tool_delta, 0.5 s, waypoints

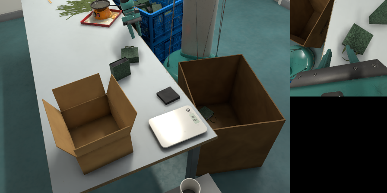R -101 820 1321, 23 87 -44, -68 -18 -71, 46. Camera 1667, -4 71 70, 100 6 0

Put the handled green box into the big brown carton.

R435501473499506542500
